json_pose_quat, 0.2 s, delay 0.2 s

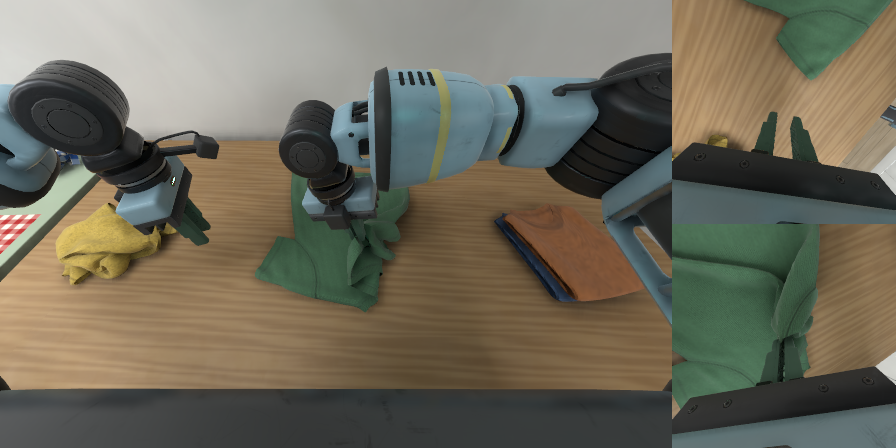R 464 -41 876, 0 -34 -94, -21 -92 33, 4. L 441 234 914, 0 -10 -99, -97 -25 3, 20. Base. Head 0 52. Camera 213 0 1225, 62 0 -79, 0 -100 0
{"right": {"position": [0.464, -0.041, 0.876], "rotation": [0.170, 0.980, -0.103, 0.017], "gripper": 0.004}, "left": {"position": [0.441, 0.234, 0.914], "rotation": [0.041, 0.791, -0.609, 0.032], "gripper": 0.020}, "base": [0.000, 0.000, 0.000], "head": [0.001, 0.906]}

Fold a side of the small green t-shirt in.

{"right": {"position": [0.469, -0.016, 0.851], "rotation": [0.186, 0.978, -0.091, 0.019], "gripper": 0.006}, "left": {"position": [0.441, 0.239, 0.914], "rotation": [0.056, 0.790, -0.609, 0.044]}, "head": [0.004, 0.906]}
